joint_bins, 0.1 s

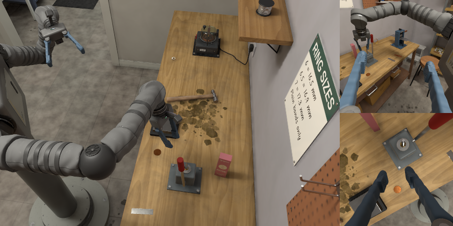R joints 107 42 -111 92 -130 103 73, 618 -311 213, 20 -28 -94, -82 -58 0, 39. L joints 29 40 6 142 -92 88 -43, 327 101 433, 9 -98 -20, -99 -6 -11, 124. Camera 349 -877 1174, 26 57 -78, 91 -41 1

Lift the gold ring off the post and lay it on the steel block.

125 133 127 122 128 122 122 73 128 128 128 128 128 128 128 255
